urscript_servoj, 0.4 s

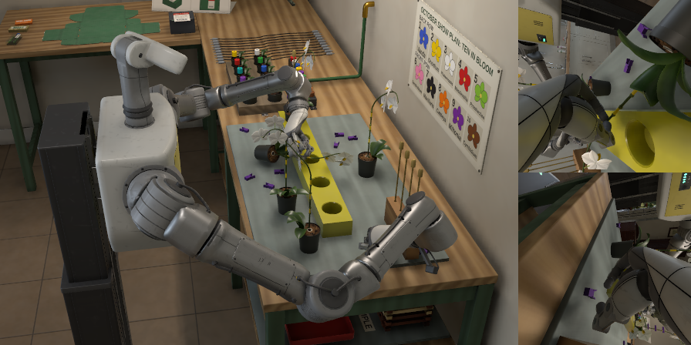R joints 52 28 -33 75 107 -97 -136, 637 -48 42, 15 69 -71, -98 21 0, 15, tips 16 29 122, 18 72 123, 7 47 81, -11 43 72. L joints 18 61 -3 106 116 -93 -120, 528 350 92, 43 -48 -77, 75 66 1, 0, tips 18 -43 122, 19 -59 124, 7 -47 73, -11 -45 64. Torso joints 697. Base. Camera 125 -1339 1163, 12 83 -54, 99 -16 -2
servoj([0.9117, 0.4904, -0.5837, 1.3006, 1.8698, -1.6949, -2.3701]) # right
rq_move(219) # right
set_thumb([0.016, 0.029, 0.122]) # right
set_index([0.018, 0.072, 0.123]) # right
set_middle([0.007, 0.047, 0.081]) # right
set_ring([-0.011, 0.043, 0.072]) # right
servoj([0.3163, 1.0596, -0.0541, 1.8435, 2.0320, -1.6220, -2.0926]) # left
rq_move(255) # left
set_thumb([0.018, -0.043, 0.122]) # left
set_index([0.019, -0.059, 0.124]) # left
set_middle([0.007, -0.047, 0.073]) # left
set_ring([-0.011, -0.045, 0.064]) # left
set_torso([0.697])
set_base([0.000, 0.000, 0.0000])

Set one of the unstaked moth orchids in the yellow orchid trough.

servoj([0.9119, 0.4901, -0.5839, 1.2993, 1.8695, -1.6950, -2.3709]) # right
set_index([0.017, 0.073, 0.124]) # right
servoj([0.2854, 1.0703, 0.0022, 1.8485, 2.0804, -1.6231, -2.1236]) # left
set_thumb([0.018, -0.046, 0.121]) # left
set_index([0.019, -0.056, 0.122]) # left
set_base([0.000, 0.000, -0.0002])
